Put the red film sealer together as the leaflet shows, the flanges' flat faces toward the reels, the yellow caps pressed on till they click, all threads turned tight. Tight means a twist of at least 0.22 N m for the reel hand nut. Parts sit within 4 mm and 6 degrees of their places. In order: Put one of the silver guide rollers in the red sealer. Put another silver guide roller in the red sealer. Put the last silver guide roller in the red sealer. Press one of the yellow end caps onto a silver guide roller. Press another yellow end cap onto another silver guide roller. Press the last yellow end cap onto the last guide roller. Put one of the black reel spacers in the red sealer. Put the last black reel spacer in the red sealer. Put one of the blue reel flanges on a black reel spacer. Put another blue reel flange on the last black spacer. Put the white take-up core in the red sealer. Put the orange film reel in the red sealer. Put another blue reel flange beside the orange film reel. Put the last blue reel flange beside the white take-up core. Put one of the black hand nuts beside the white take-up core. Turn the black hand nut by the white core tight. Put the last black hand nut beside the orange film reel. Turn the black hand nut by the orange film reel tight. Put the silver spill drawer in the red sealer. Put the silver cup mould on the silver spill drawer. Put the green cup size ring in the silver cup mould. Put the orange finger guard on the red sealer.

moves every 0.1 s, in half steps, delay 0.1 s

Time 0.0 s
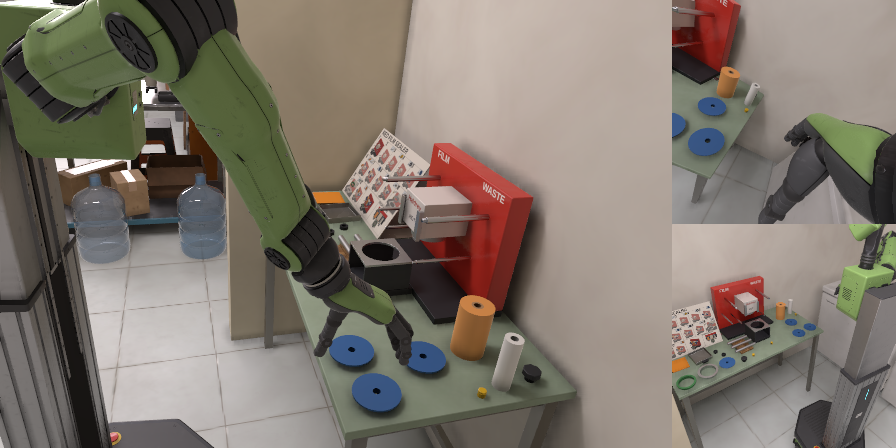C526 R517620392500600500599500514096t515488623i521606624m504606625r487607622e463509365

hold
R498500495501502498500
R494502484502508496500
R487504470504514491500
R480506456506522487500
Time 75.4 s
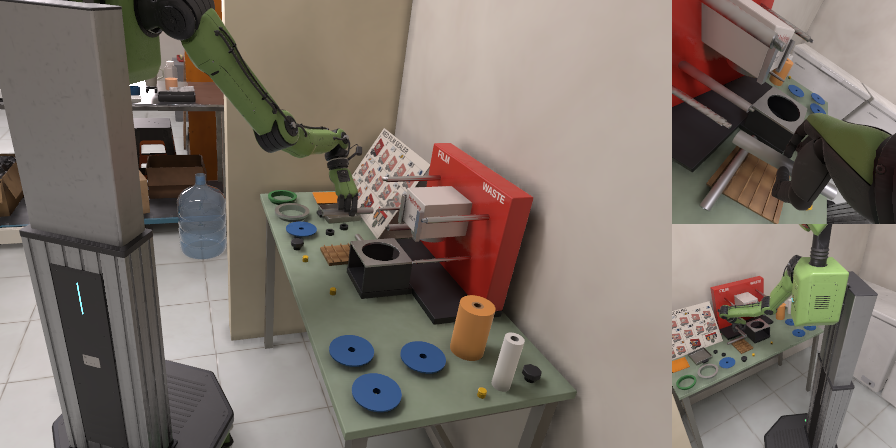C526 R521657588506600504527503404006t518532606i518562608m506544563r490542556e469587554

R500498500
hold
hold
hold
hold
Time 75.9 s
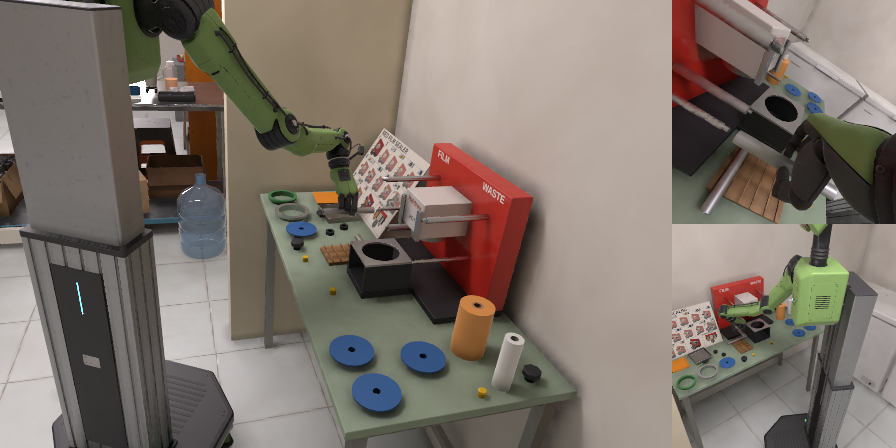C526 R522657588506600504526502403006t518532606i518562608m506544563r490542556e469587554

hold
R500498500
R501498498
R503498499
R506500501
R507500503
R507498503
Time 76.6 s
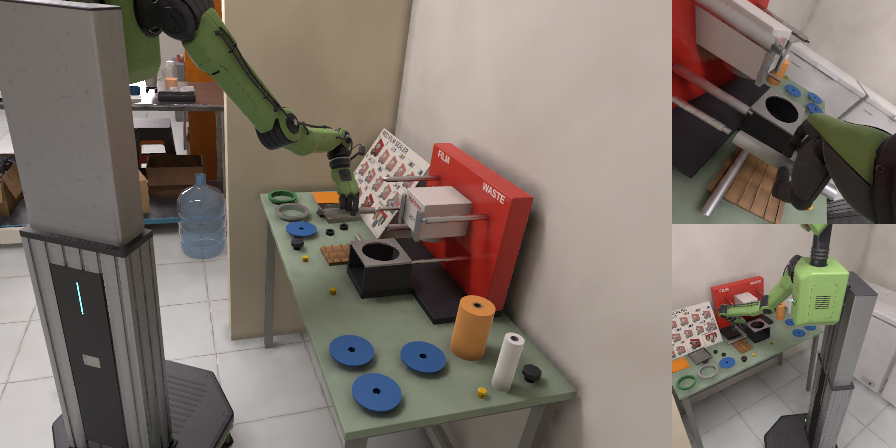C526 R523657588506600504526503403006t518532606i518562608m506544563r490542556e470586555

R507498503501502498500
R507498503
R507498503502500501500
R508500501
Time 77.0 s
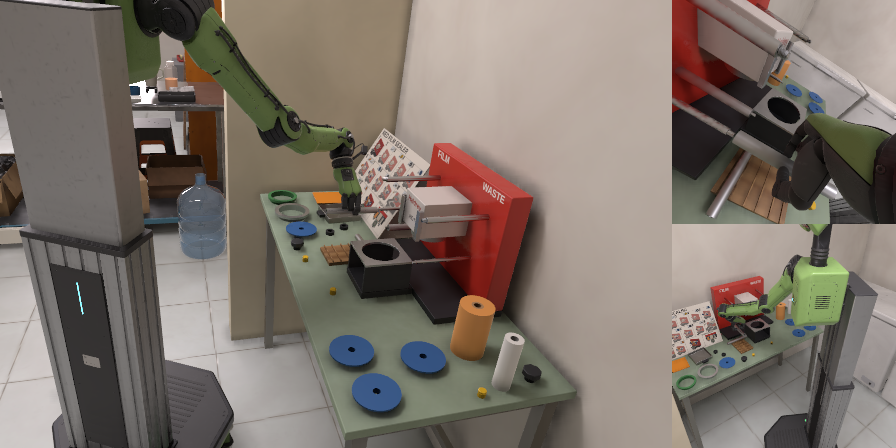C526 R525657589506600505525503403006t518532606i518562608m506544563r490542556e471585556

R508500501
R507498503
R505498502
R505500502
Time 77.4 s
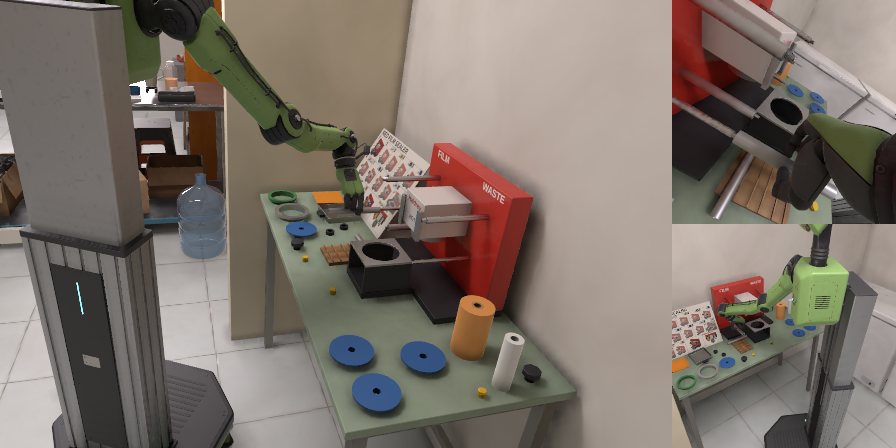C526 R526657589506600506525504403006t518532606i518562608m506544563r490542556e471584558

R508500501502500501500
R508500501
R507498503
R498498499
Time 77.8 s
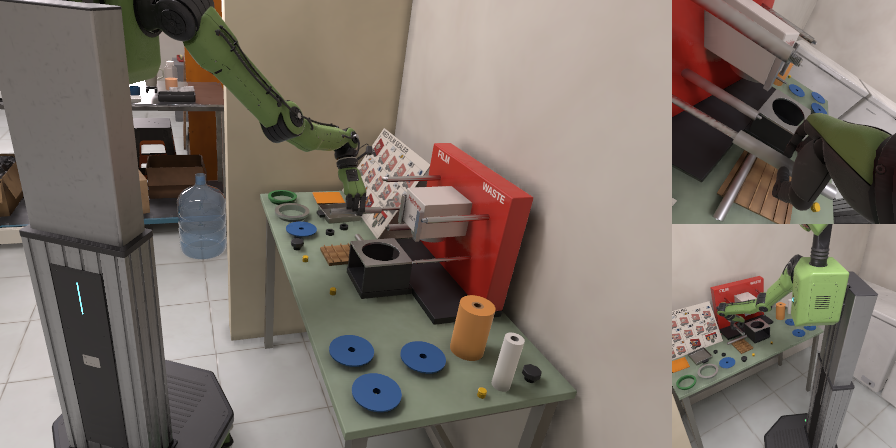C526 R528657589505600506525505403006t517532606i518562608m506544563r490542556e472583559

R498498499
R498500499500500500500
hold
hold
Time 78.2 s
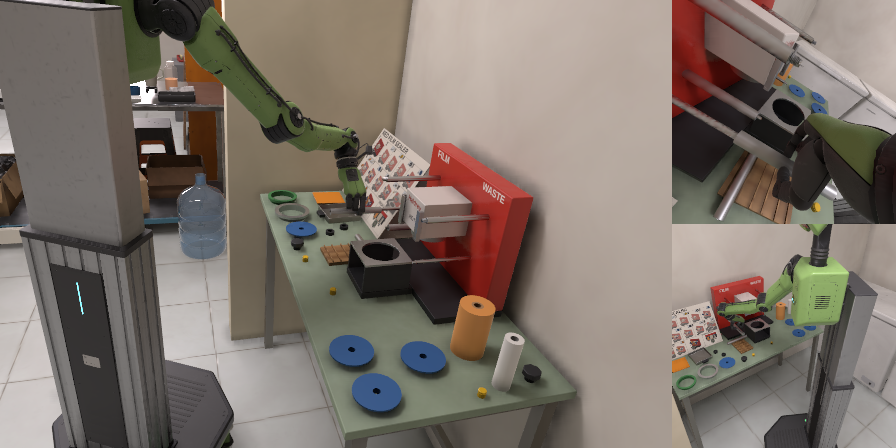C526 R527657589506600506525504403006t517532606i518562608m506544563r490542556e472583558

hold
R505494509498506510500
R508488510494508517500
R508486501493494516500
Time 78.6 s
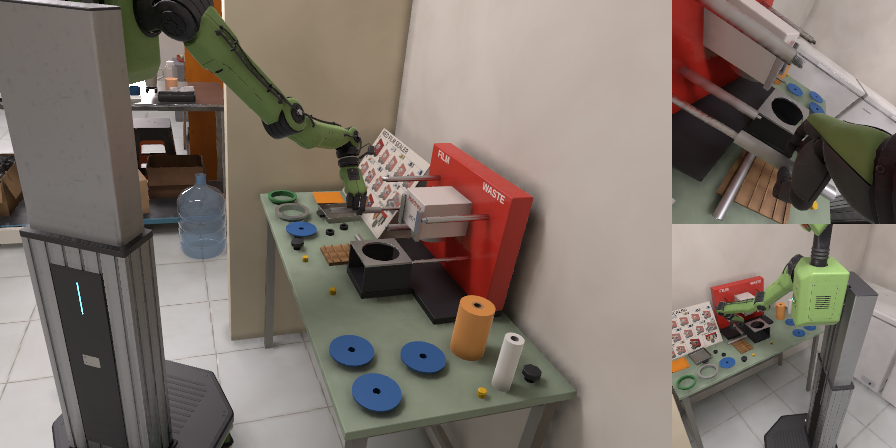C526 R527656590499600504522504403006t517532606i518562608m506544563r490542556e474579565

R512490488494478508500
R510502483501474492500
R507514484513478477500
R501522494519494471500
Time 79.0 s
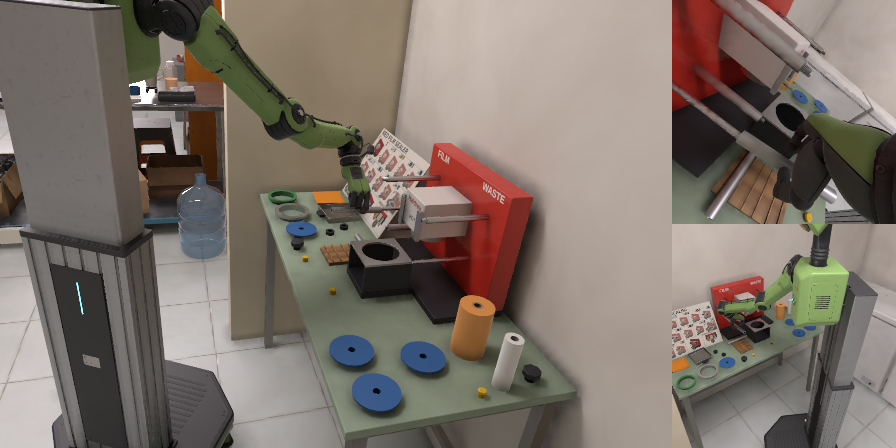C526 R529656587503600505537504407006t517532606i518562608m506544563r490542556e472584555

R495522506522514475500
R492514518516528485500t503510495m500501500r500501499
R494504524505534498500
R496492524494530513500
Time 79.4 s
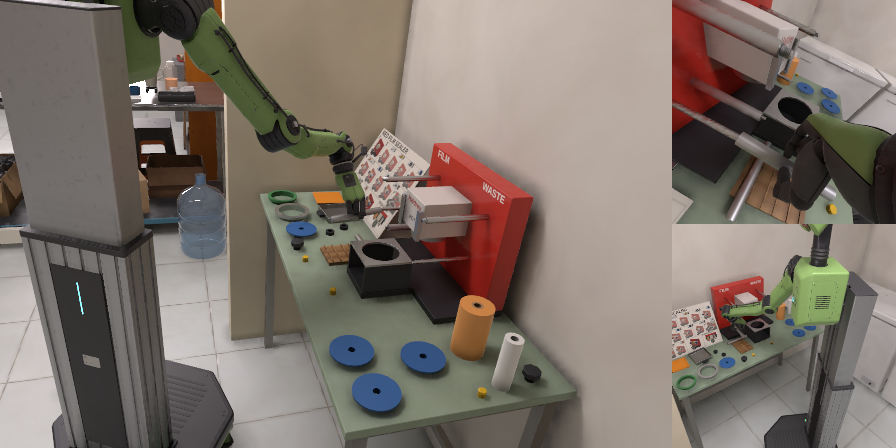C526 R529659591517598514522510403007t517532606i518562608m506545563r490543556e471586555

R497482516487520525500
R503474503486504531500
R504474491489488530500
R506484481492474518500
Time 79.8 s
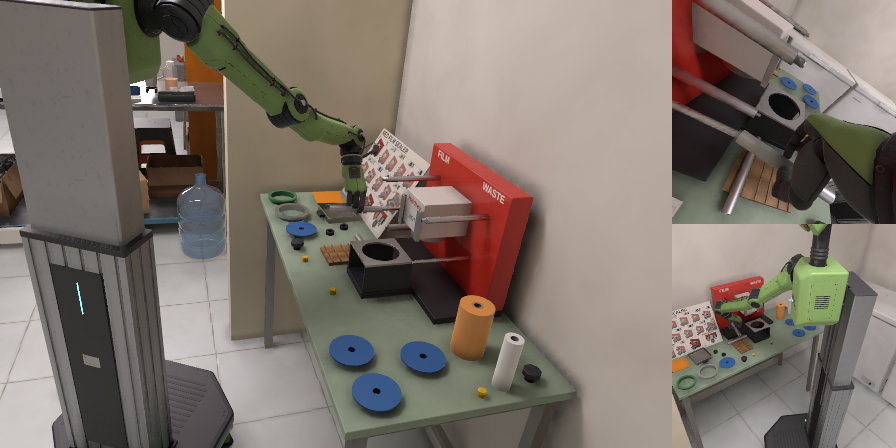C526 R528656592500600505514505401007t518532607i518561608m506545563r490543555e474576569

R504496477494468504500
R499508487503484488500
R493516501511506476500
R493512506510510483500
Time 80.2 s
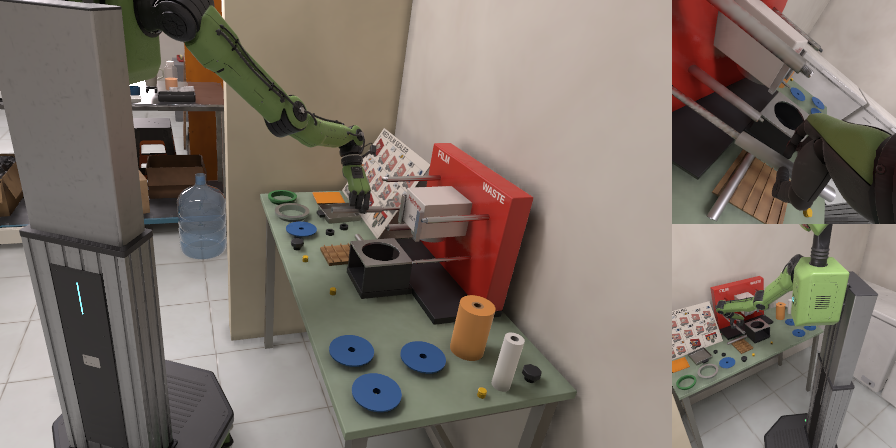C526 R528656589503600505527504404007t518532607i518561608m506545563r490543555e473582560

R497506503
hold
hold
hold
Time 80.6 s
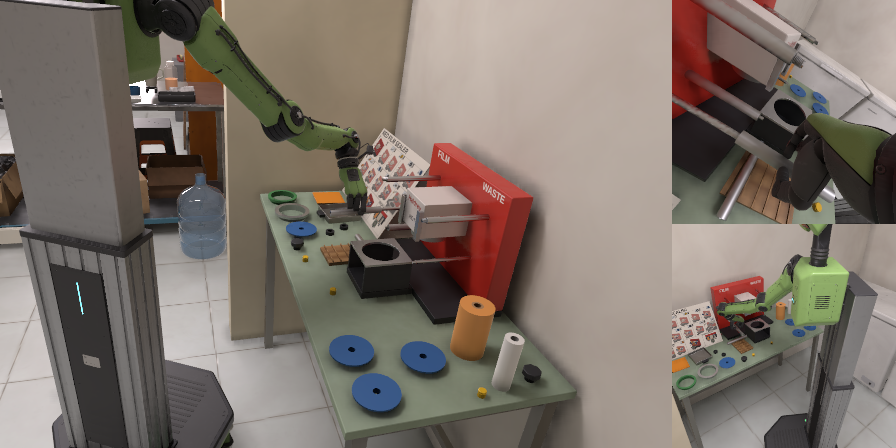C526 R528657590506600507526505404007t518532607i518561608m506545563r490543555e472583559

hold
R502498501
R505498502
R509498504502500501500
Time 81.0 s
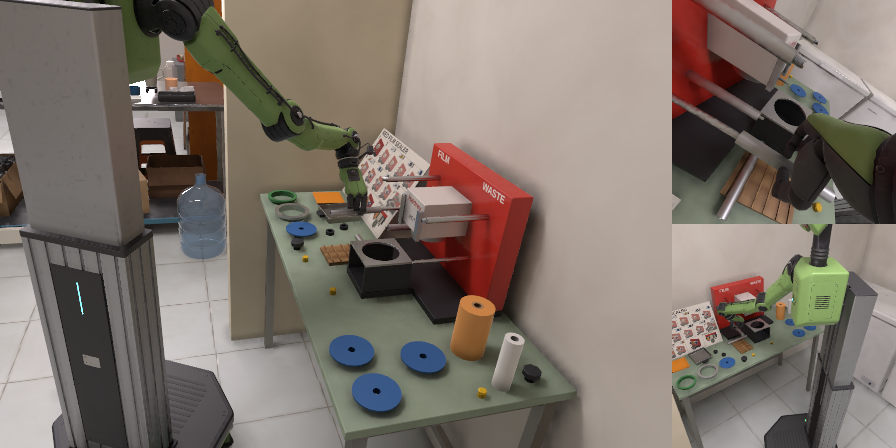C526 R529657590505600507526505404007t518532607i518561608m506545563r490543555e473582560

R510500502
R510498502503500499500
R512498503
R512498503503500497500
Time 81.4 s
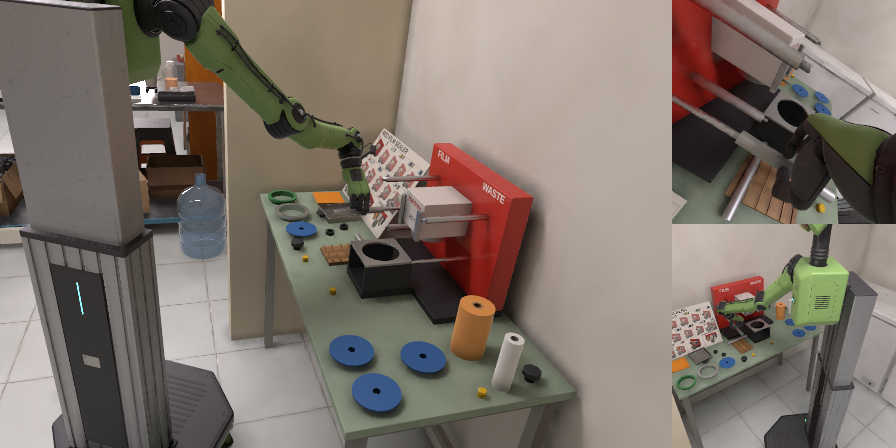C526 R531657591506599509526507404007t518532607i518561608m506545563r490543555e474581561

R510500502504502495500
R510500502505502494500
R510498502505500494500
R510498502505500494500
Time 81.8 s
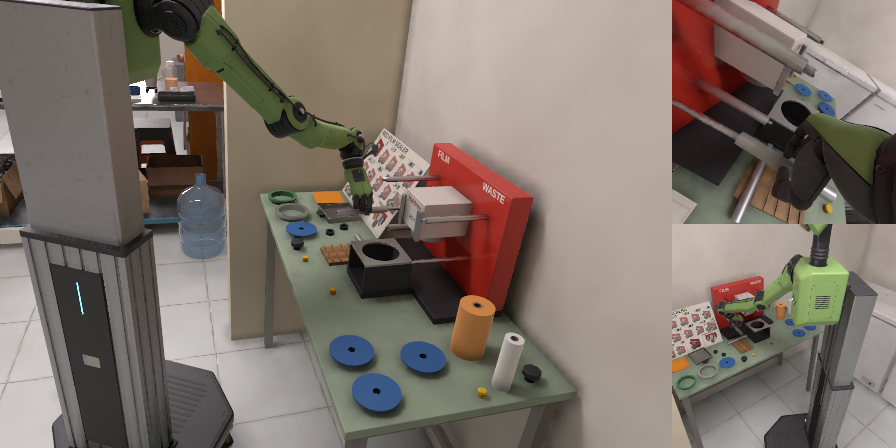C526 R534657591510599512526509404007t518532607i518561608m506545563r490543555e474581561

R510500502505502494500
R510500502505502494500
R510500502505500494500
R510500502505500494500
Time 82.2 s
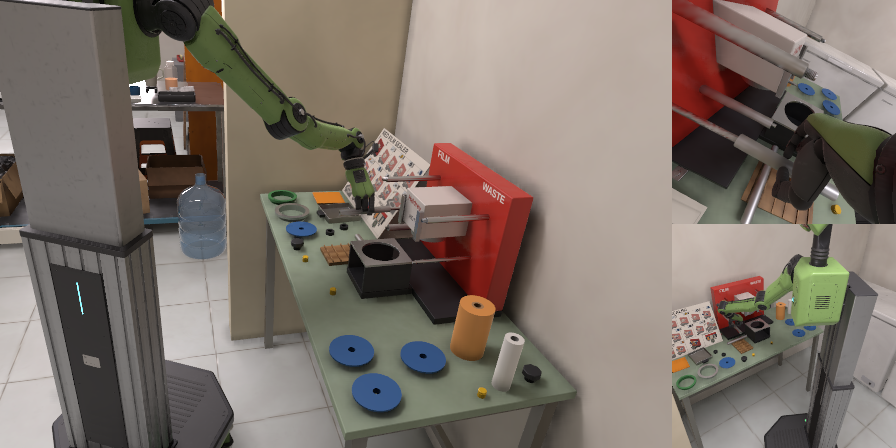C526 R536657592514598515526511404007t518532607i518561608m506545563r490543555e474581559

R509500504505502494500
R509500504504502495500
R505500502503500497500
hold
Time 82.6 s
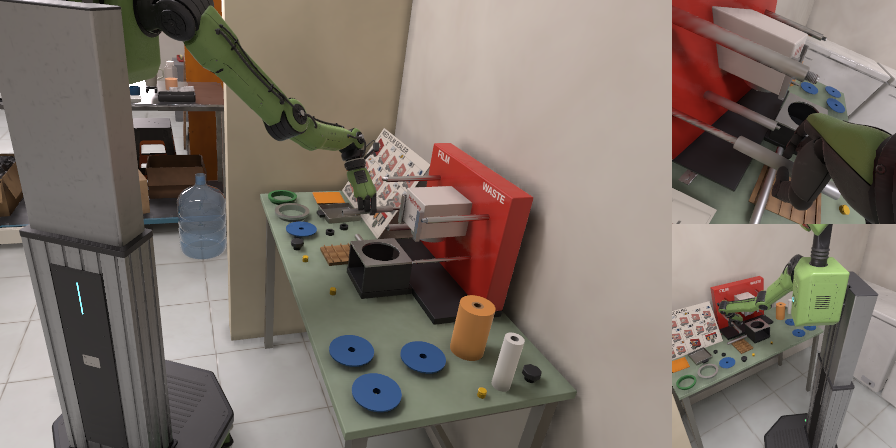C526 R538657592518597518525514404007t518532606i518561608m506545563r490543555e474581558

hold
Rt501508496i501492496
Rt500503499i500497499
Rt500499500i500501500
Rt500498500i500502500
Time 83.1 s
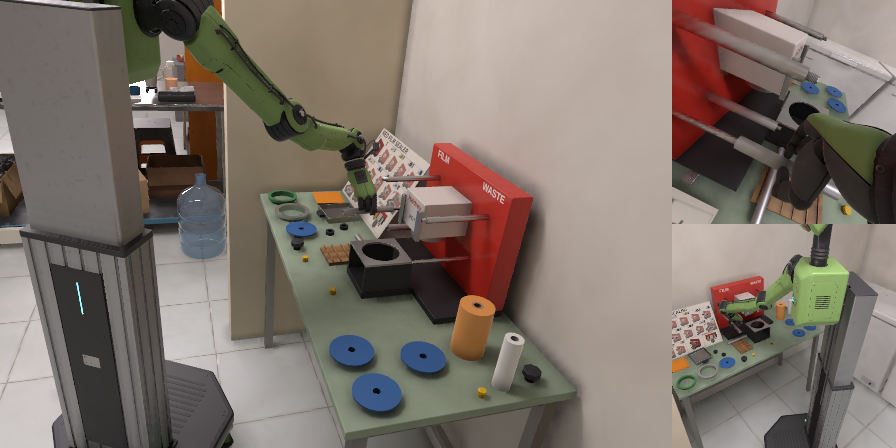C526 R538657592518597519526514404007t518532606i518562608m506545563r490543555e474581558

Rt500496501i500503500
Rt500495500i500504500
Rt499495500i499505499m500499505r500498504
Rt499497500i499504500m500499506r500499505
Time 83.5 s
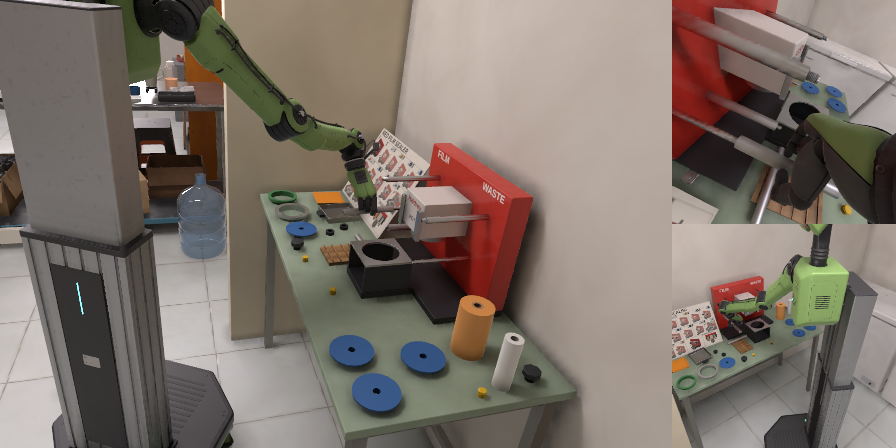C526 R538657593518597519526514404013t518527607i518566608m506545563r490543556e474581558

Rm500500506r500499505
Rm500500506r500499505
R498500499499500502500m500499505r500499505
R483500494491498511500r500499504
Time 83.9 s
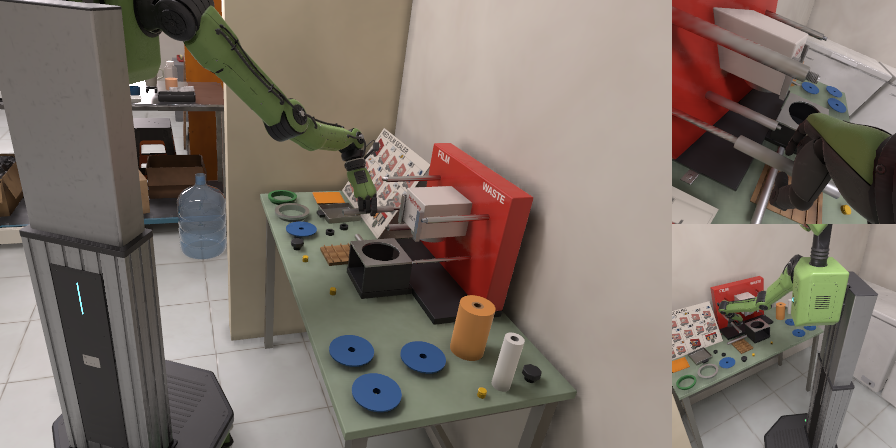C526 R538657593518597519526514404016t517525607i517569608m506544572r490541563e474581558

R462496492482498520500
R446496489481498518500
R438498483485498509500
R430500479488500501500
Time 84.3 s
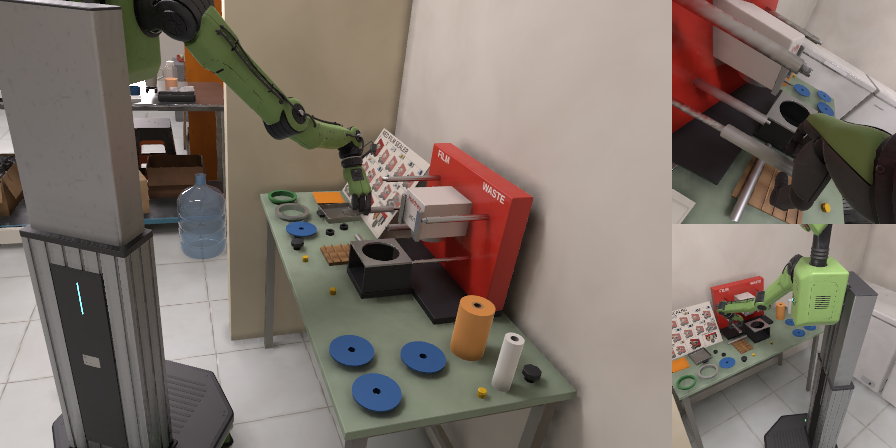C526 R528657590507599507526505404016t517525607i517569608m506543574r490540566e471584557

R428498479493500501500
R438500481496500500500
R453502488497500501500
R472504494495500506500
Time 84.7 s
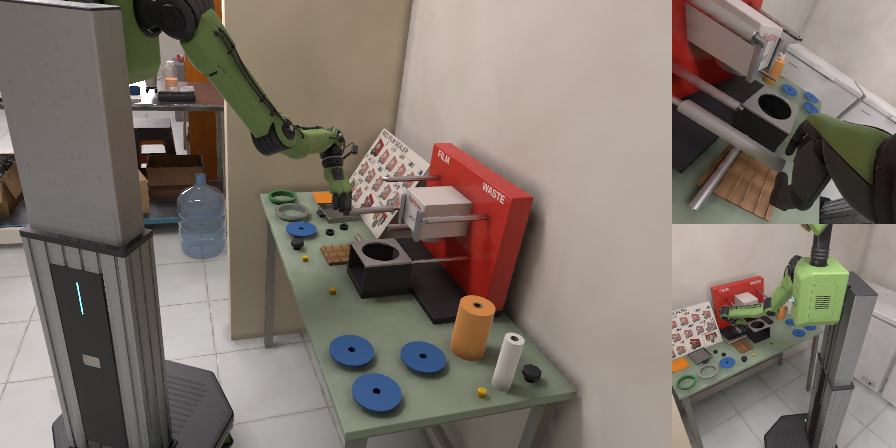C526 R514656586507600503526501403016t517525607i517569608m506543574r490540566e466591548

R488508497491500511500
R498506499493500510500
R500502500
hold
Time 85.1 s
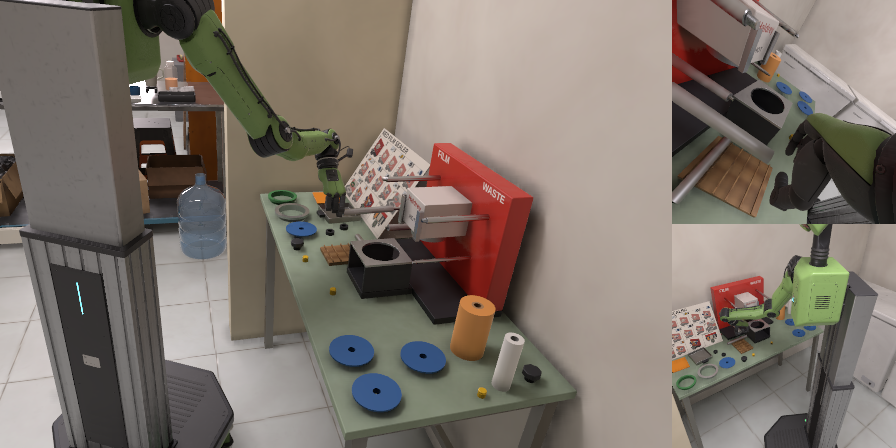C526 R512657585501600498526498404016t517525607i517569608m506543574r490540566e466590551

Rt501504500i501496500
Rt500511500i501489500
Rt500503499i500497499
Rt500499499i500498499m500500501
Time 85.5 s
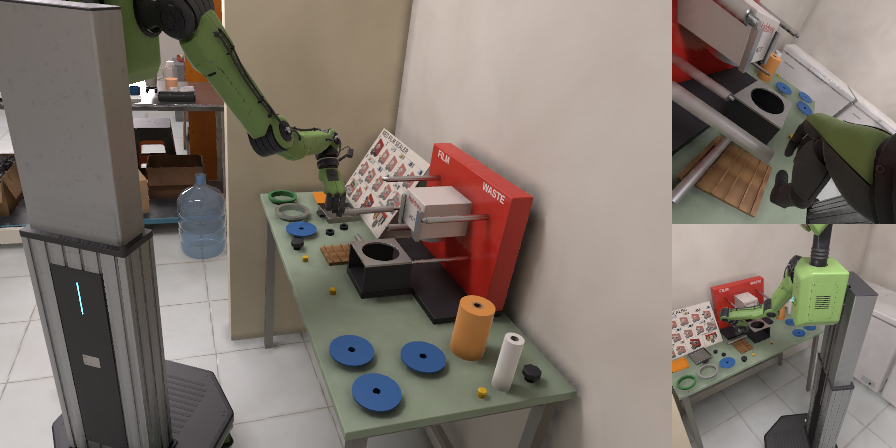C526 R512657585501600498526498404006t517531607i518562608m506543574r490540566e466590551

Rt500499500i500496500
Rt500501500i500495500
Rt500504500
Rt500505500i500499500
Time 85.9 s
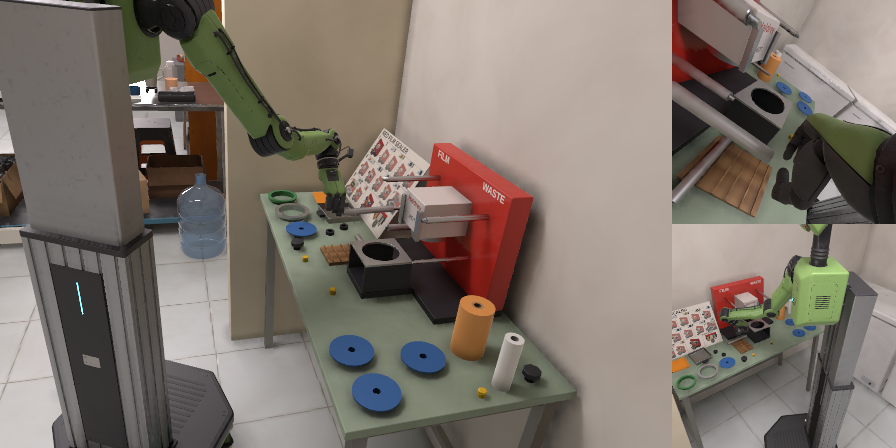C526 R512657585501600498526498404005t517531606i518559608m506543574r490540566e466590551

hold
Rt501502498i501496498m500500499
Rt501500500i500499500m500501500
Rt500500499i500498499
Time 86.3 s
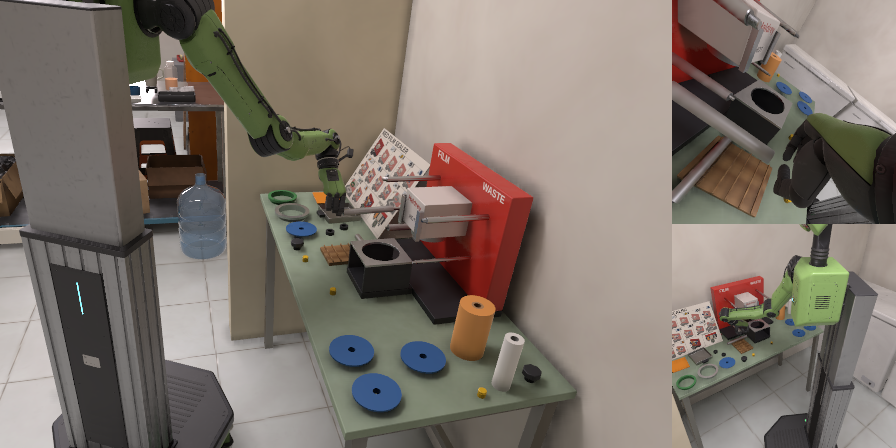C526 R512657585501600498526498404000t518535605i519557607m506543574r490540566e466590551

Rt500500501i500502501
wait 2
R519500506m500499500
R541500512502500501500
R554500516504500502500
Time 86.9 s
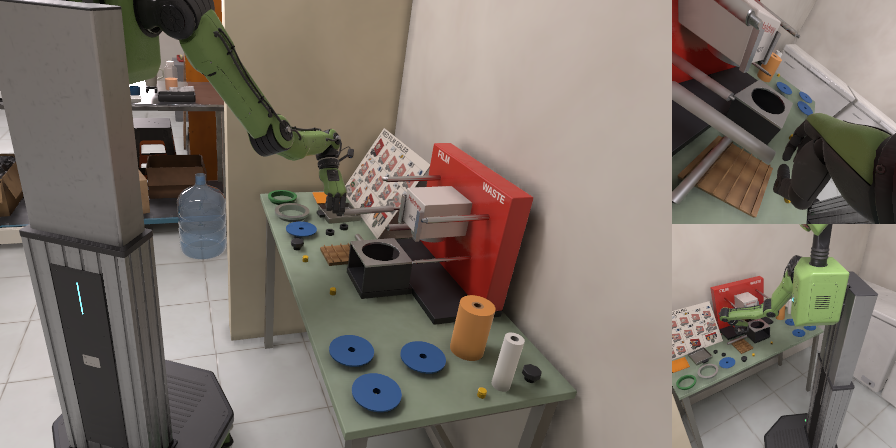C526 R514657585501600498526498404001t518535606i519558608m506544574r490540566e468588554

R558500517506500501500
R563500520511500500500t501501500
R562502517511500500500i499499500
R559502516516500490500
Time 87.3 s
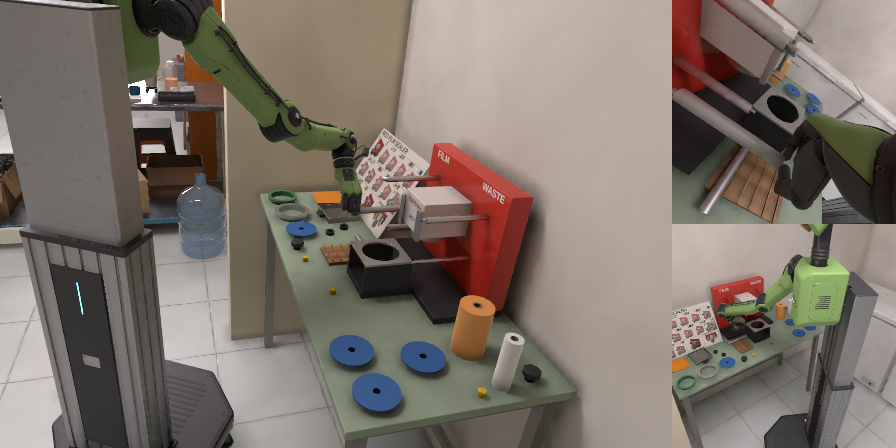C526 R527657589500600504526504404000t517536606i519559608m506543574r490540566e474579564

R553502515521502479500
R550500511523504473500
R545498512524504471500
R537500510521504477500
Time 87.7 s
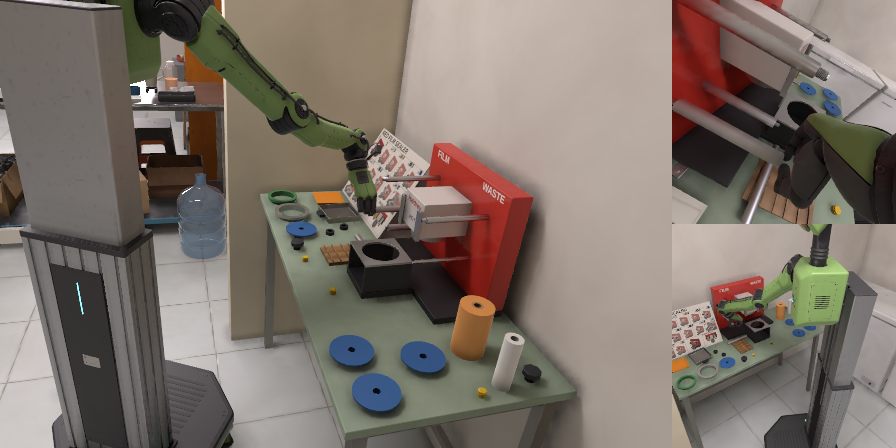C526 R539658593515597519526514404000t518536606i518558608m507543574r490540566e475579561

R529502509516502483500
R517500506509502489500
hold
hold
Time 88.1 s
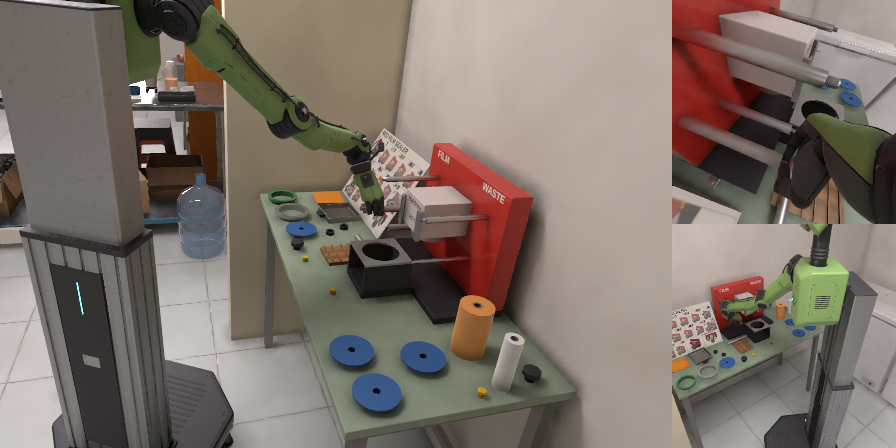C526 R545658595526592528526521406000t518536606i518558608m507543574r490540566e476580558

hold
hold
R487500499
R474500495499500497500
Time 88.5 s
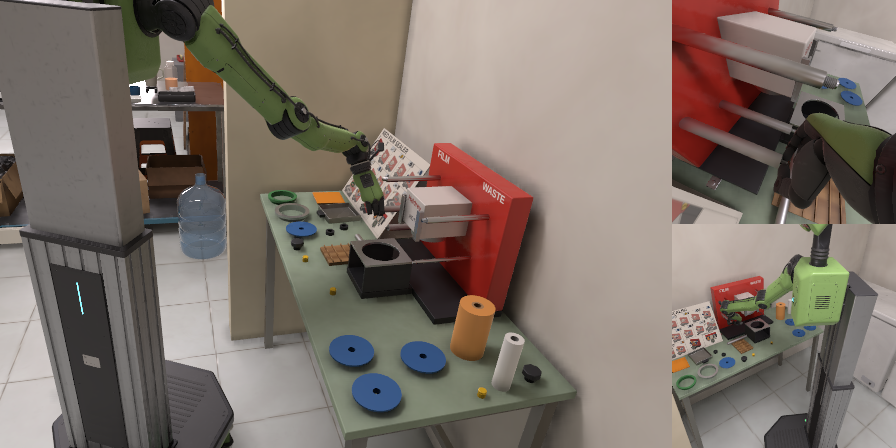C526 R545657595526592528526521406000t518536606i518558608m507543574r490540566e475581557

R457500487497494497500
R447498481495486496500
R453494477492468499500
R468490479487452499500t500495500i500505500
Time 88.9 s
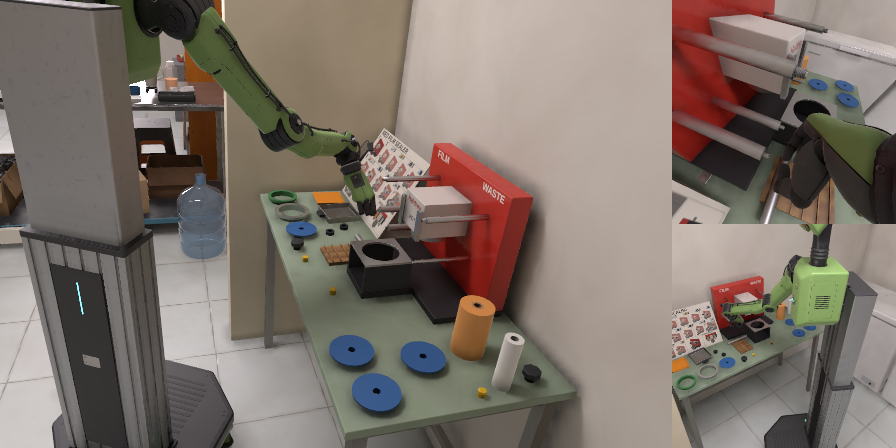C526 R535657591527592527534517408000t518536606i518558608m507543574r490540566e471588543

R483490484487444501500t499488500i498512499
R492492490484442502500t499490500
R494496495484442502500t499493501
R495500498484444502500t500497500i500502500
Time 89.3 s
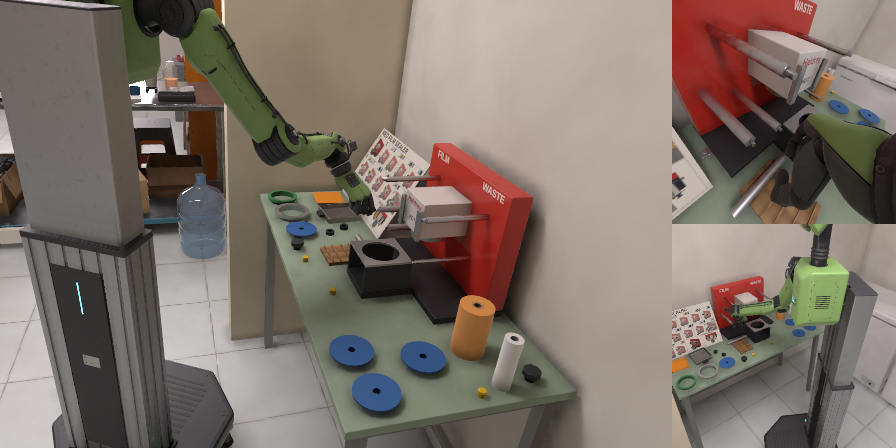C526 R531655588517595526565509425014t517526606i517568607m506543574r490540566e471589532

R495504498484452502500
R495504498487464501500
R496504500493480501500
R497502501
